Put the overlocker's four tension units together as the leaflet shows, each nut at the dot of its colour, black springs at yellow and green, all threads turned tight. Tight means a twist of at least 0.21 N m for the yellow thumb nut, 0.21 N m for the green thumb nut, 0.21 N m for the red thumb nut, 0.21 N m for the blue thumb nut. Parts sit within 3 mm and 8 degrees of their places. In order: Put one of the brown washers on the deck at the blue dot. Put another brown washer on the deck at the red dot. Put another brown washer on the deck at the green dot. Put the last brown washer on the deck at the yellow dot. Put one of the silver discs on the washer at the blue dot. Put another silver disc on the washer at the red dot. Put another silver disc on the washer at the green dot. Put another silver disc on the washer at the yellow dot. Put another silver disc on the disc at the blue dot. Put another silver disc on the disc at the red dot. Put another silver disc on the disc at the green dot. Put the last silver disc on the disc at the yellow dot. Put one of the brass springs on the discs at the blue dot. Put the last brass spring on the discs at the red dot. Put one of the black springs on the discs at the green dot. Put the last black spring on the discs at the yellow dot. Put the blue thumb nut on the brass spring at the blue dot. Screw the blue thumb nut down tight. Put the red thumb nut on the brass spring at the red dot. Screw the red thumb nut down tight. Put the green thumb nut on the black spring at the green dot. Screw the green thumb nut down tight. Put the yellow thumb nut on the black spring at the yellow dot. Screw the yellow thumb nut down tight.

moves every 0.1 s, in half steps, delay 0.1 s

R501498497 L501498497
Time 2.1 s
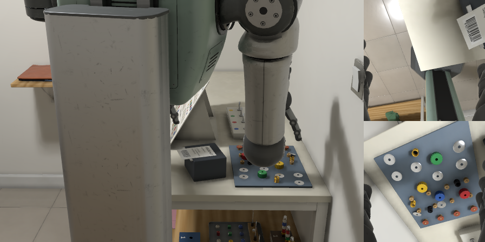C523 R565641562499600500406499534126t500425645i523574647m500574647r477574647e543613480 L474634582500600500594500466126t500576645i523426647m500426647r477426647e409528582

B499502500
B497509500
B495518500
B492527500
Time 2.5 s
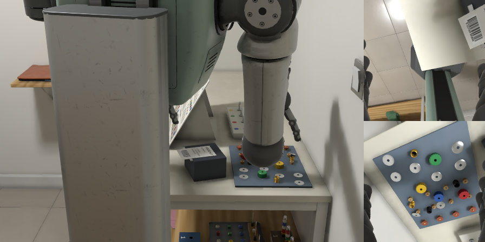C523 R563641562499600500406499534126t500425645i523574647m500574647r477574647e542613480 L472634582499600500594501466126t500576645i523426647m500426647r477426647e408528582

B489535500
B486542500
B484548500
B482555500
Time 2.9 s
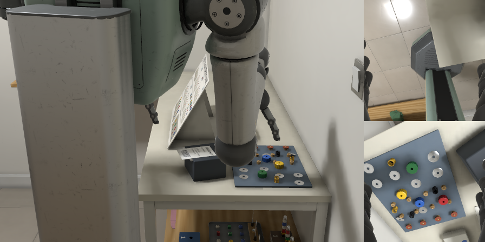C523 R546641563499600500406499534126t500425645i523574647m500574647r477574647e527613481 L455634583500600500594500466126t500576645i523426647m500426647r477426647e393528583

B481560500
R496498500 B480562500
B479565500
B479567500
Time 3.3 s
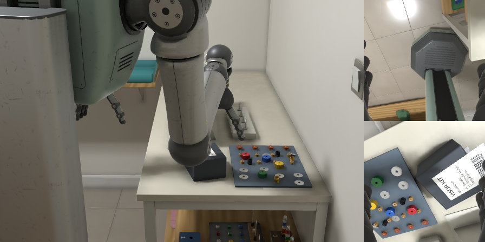C523 R519641564499600500406499534126t500425645i523574647m500574647r477574647e500613482 L428634584500600500594500466126t500576645i523426647m500426647r477426647e367528584

B479566500
B480564500
B480563500
B481560500
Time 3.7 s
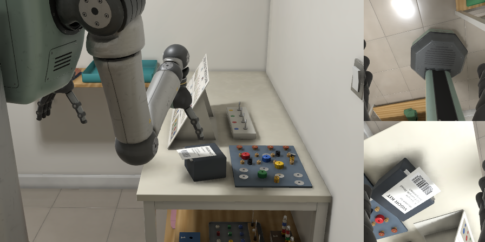C523 R488641566499600500406499534126t500425645i523574647m500574647r477574647e470613483 L397634585500600500594500466126t500576645i523426647m500426647r477426647e337528585

B482555500
B484549500
B487541500
L505498497 B489534500
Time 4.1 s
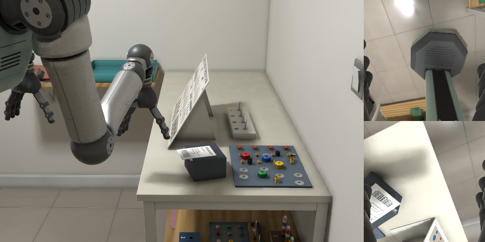C523 R463641567500600500406500534126t500425645i523574647m500574647r477574647e445613484 L372634586500600500594500466126t500576645i523426647m500426647r477426647e311528586

B492527499
B494519499
B497510500
hold
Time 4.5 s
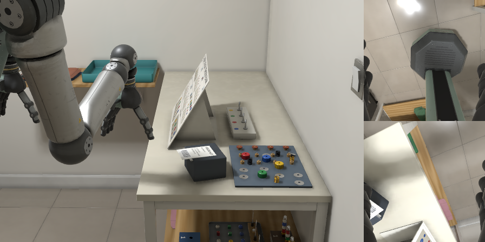C523 R453641567499600499406500534126t500425645i523574647m500574647r477574647e432613485 L362634587500600500594500466126t500576645i523426647m500426647r477426647e299528587

hold
hold
hold
hold
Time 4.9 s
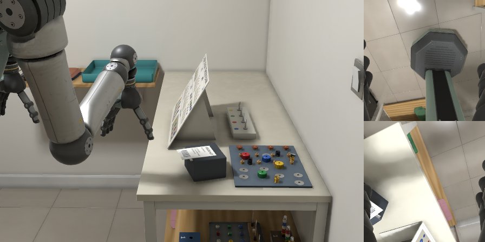C523 R454641567499600500406499534126t500425645i523574647m500574647r477574647e431613485 L363634587500600500594500466126t500576645i523426647m500426647r477426647e298528587

hold
hold
hold
hold
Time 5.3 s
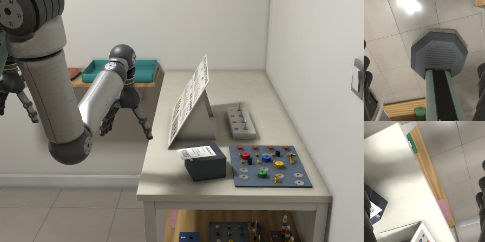C523 R453641567499600500406499534126t500425645i523574647m500574647r477574647e431613485 L362634587500600500594500466126t500576645i523426647m500426647r477426647e297528587

hold
Ri500505498r500505498
Ri500514493r500514493
Ri500523487r500523487
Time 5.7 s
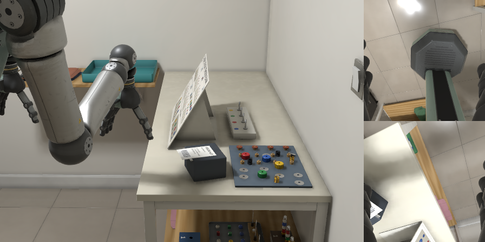C523 R453641567499600500406499534126t500425645i523576646m500574647r477576646e431613485 L362634587500600500594500466126t500576645i523426647m500426647r477426647e297528587

hold
Ri500513491r500513491
Ri500509492r500509492
hold
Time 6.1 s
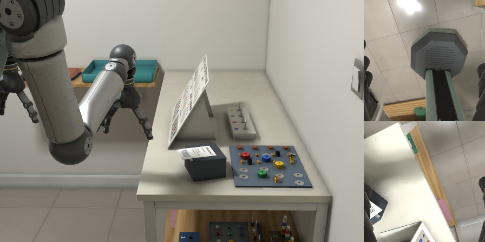C523 R453641567499600500406499534126t500425645i523596634m500574647r477596634e431613485 L362634587500600500594500466126t500576645i523426647m500426647r477426647e297528587

Ri500505496r500505496
Ri500501499r500501499
R502498499i500501500r500501500
R505494502503498496500
R511490508504496491500
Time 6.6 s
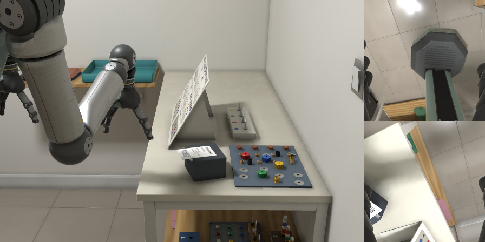C523 R453641567499600500406499534126t500424645i523602629m500574647r477602629e431613485 L362634587500600500594500466126t500576645i523426647m500426647r477426647e297528587

R515488512505494488500
R519482520506492486500
R523478524509490482500
R528476528511488481500
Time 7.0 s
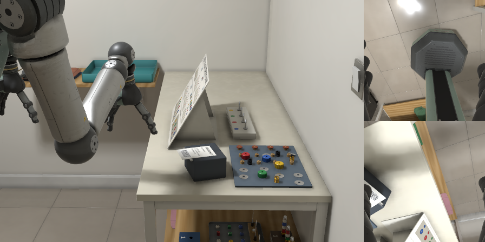C523 R456638570508600503405506530126t500424645i523603629m500574647r477603629e436612485 L362634587500600500594500466126t500576645i523426647m500426647r477426647e297528587

R530470532512484476500
R529466535513482473500
R532464536514480470500
R532462537514478470500
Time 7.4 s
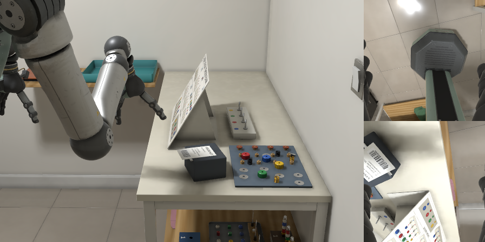C523 R463633578524596513404521521126t500424645i523603629m500574647r477603629e445610486 L362634587500600500594500466126t500576645i523426647m500426647r477426647e297528587

R531462538513476469500
R528462537514472466500
R525468532512472467500
R526472529510468466500
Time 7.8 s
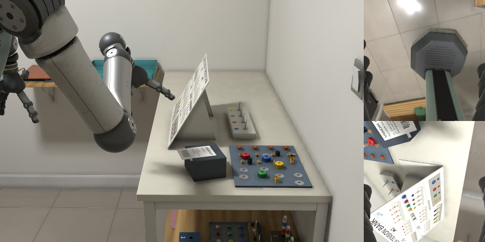C523 R470625587542586529410542507126t500424645i523603629m500574647r477603629e459605486 L362634587500600500594500466126t500576645i523426647m500426647r477426647e297528587

R525476523508468467500
R527484513504466469500
R529496503500466469500
R532508493496466471500
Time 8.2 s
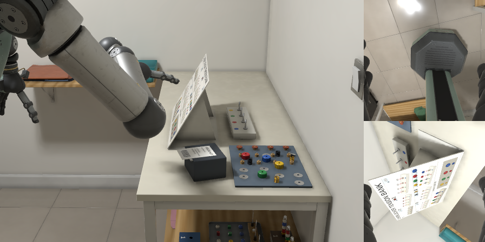C523 R476620593554571545424564489126t500424645i523603629m500574647r477603629e477595484 L362634587500600500594500466126t500576645i523426647m500426647r477426647e297528587

R539518480491466473500
R547528465486468476500e564432467
R557538449482470478500e566422462
R566544431478476482500e557424458
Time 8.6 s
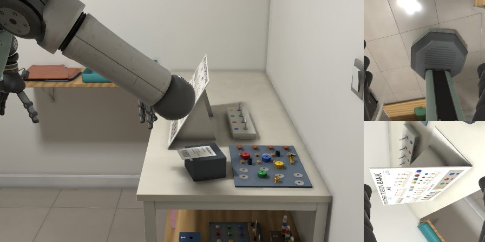C523 R485624589556563554444577468126t500424645i523603629m500574647r477603629e493581477 L362634587500600500594500466126t500576645i523426647m500426647r477426647e297528587

R576552407470480486500e552422451
R585552389468484489500e545420443
R596550371466490495500e536422434
R601540359466496499500e527424430
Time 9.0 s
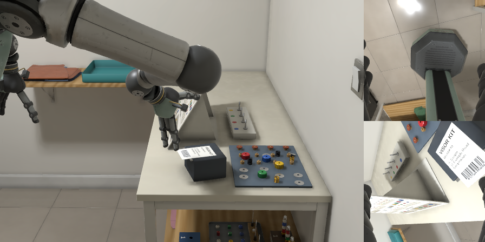C523 R499633574555566552459575448126t500424645i523603629m500574647r477603629e505563466 L362634587500600500594500466126t500576645i523426647m500426647r477426647e297528587

R602528347468502503500e519422427
R596518337468510507500e514424426
R588510325470516511500e504426424
R579504321472522516500
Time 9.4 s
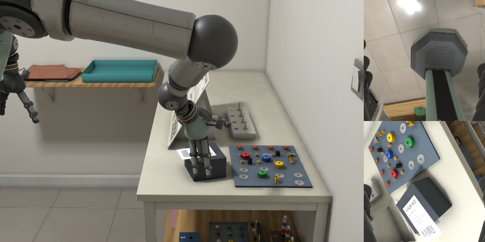C523 R524642537554578532458557430126t500424645i523603629m500574647r477603629e510545449 L362634586500600500594500466126t500576645i523426647m500426647r477426647e297528587

R576500313477530521500
R568494317484536526500
R559486324491540527500e474440426
R544474334495540525500
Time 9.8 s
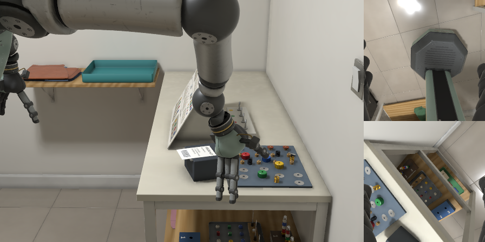C523 R539643502547588510440540431126t500424645i523603629m500574647r477603629e507529432 L362634586500600500594500466126t500576645i523426647m500426647r477426647e297528587

R529466337497542524500
R519460342497542521500
R508456357501540520500
R499452366503540519500
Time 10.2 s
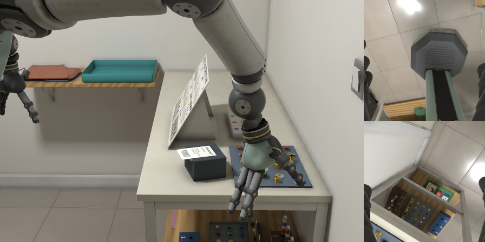C523 R548638466530595495415524452126t500424645i523603629m500574647r477603629e499517417 L362634586500600500594500466126t500576645i523426647m500426647r477426647e297528587

R491448377505538518500e456458453
R486448388505538515500
R482450404506534512500
R481452413508532512500
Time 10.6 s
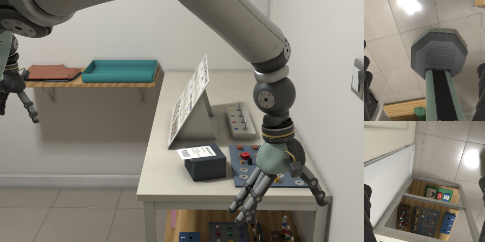C523 R547626435513599492402512483126t500424645i523603629m500574647r477603629e490507407 L362634586500600500594500466126t500576645i523426647m500426647r477426647e297528587

R478454426507528510500
R479458437506526508500
R479462446508522507500
R482468455507518505500
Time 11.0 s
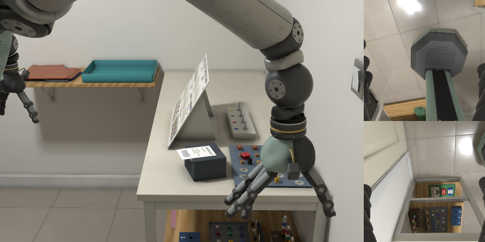C523 R543617418504600495400504506126t500424645i523603629m500574647r477603629e481500401 L362634586500600500594500466126t500576645i523426647m500426647r477426647e297528587

R484472463505516504500
R487480475504512503500
R488484481503508501500
R493490490503504501500
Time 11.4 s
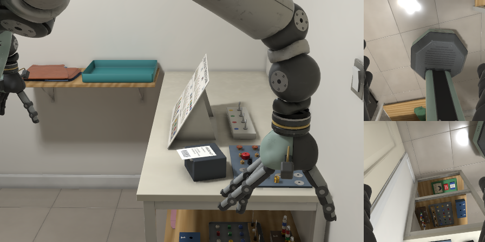C523 R540611410501600499402501518126t500424645i523603629m500574647r477603629e476498398 L362634586500600500594500466126t500576645i523426647m500426647r477426647e297528587

hold
hold
hold
R496498497
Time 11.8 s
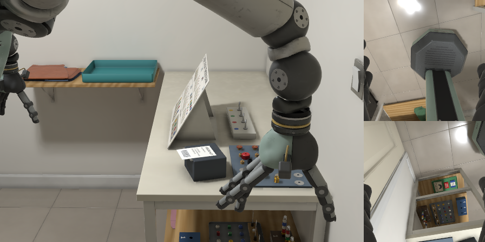C523 R539610409500600500402500520126t500424645i523603629m500574647r477603629e475497397 L362634586500600500594500466126t500576645i523426647m500426647r477426647e297528587

hold
R494496496
R494496496
hold
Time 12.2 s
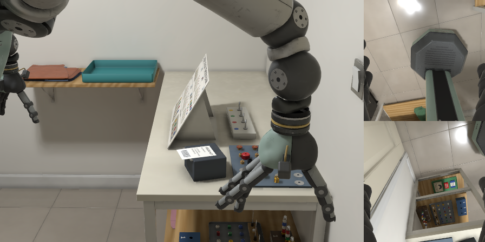C523 R539610409500600500402500520126t500424645i523603629m500574647r477603629e475497397 L362634586500600500594500466126t500576645i523426647m500426647r477426647e297528587

hold
hold
B502501500
B506502500
B512503499
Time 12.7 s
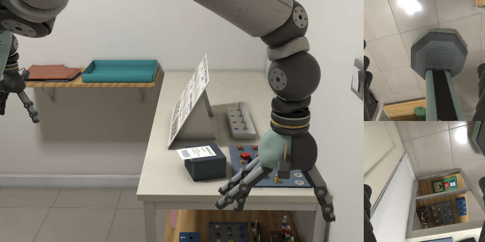C523 R539610409500600500402500520126t500424645i523603629m500574647r477603629e475497397 L362633587500600500594501466126t500576645i523426647m500426647r477426647e297528587

B518505498
B524507497
B529508497
B534509497
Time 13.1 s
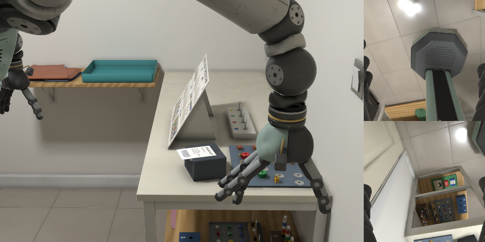C523 R539610417500600500402500521126t500424645i523603629m500574647r477603629e475497404 L364633596500600501594501465126t500576645i523426647m500426647r477426647e299528595

B538510497
B542512496
B546513496
B551514495
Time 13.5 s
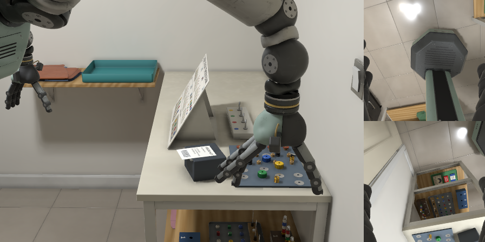C523 R540610433500600500402500522126t500424645i523603629m500574647r477603629e476497420 L367633614500600500593501464126t500576645i523426647m500426647r477426647e301528612

B554515495
B557516495
B560516494
B561516494
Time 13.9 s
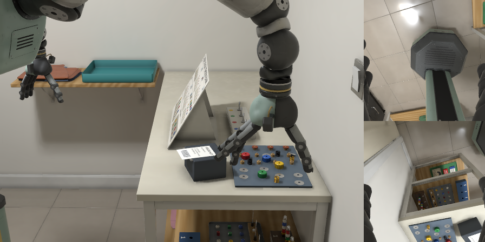C523 R542610455500600500403500523126t500424645i523603629m500574647r477603629e477497443 L371634639500600500593500463126t500576645i523426647m500426647r477426647e306528638

B564517494
B564518494
B563518494
B566518494
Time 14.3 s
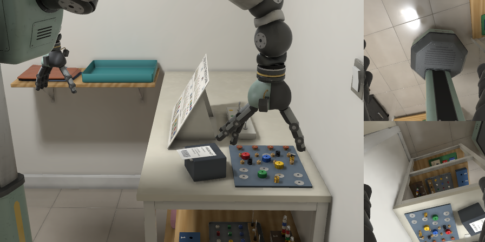C523 R544610480500600500403500525126t500424645i523603629m500574647r477603629e479497468 L377634667500600500592501461126t500576645i523426647m500426647r477426647e312528666

B565518494
B563517494
B562517494
B560516494
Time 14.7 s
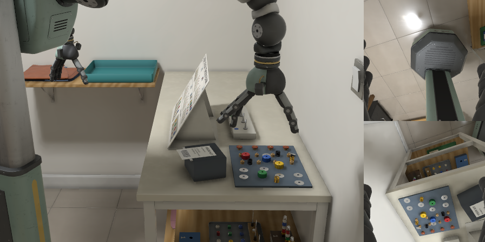C523 R547610506500600500404500527126t500424645i523603629m500574647r477603629e482497495 L383634695500600500591500459126t500576645i523426647m500426647r477426647e318528696

B556516495
B553515495
B549514495
B546512495
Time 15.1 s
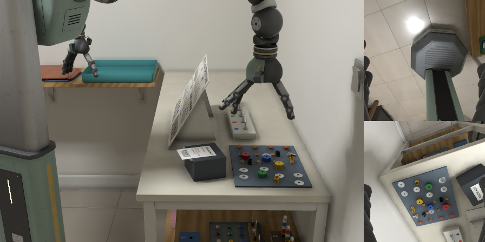C523 R550610526500600500404500528126t500424645i523603629m500574647r477603629e484497519 L388634717500600500591500458126t500576645i523426647m500426647r477426647e324528723

B543512496
B537510497
B532509497
B527507497
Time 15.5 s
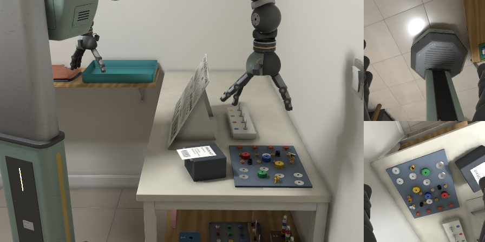C523 R552610542500600500404500529126t500424645i523603629m500574647r477603629e487497537 L393634736500600500590500457126t500576645i523426647m500426647r477426647e328528742

B523506498
B516505499
B511504499
hold
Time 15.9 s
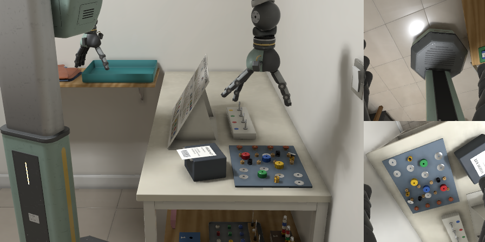C523 R553610552500600500405500530126t500424645i523603629m500574647r477603629e488497546 L396634747500600500590500456126t500576645i523426647m500426647r477426647e331528753

hold
hold
hold
hold
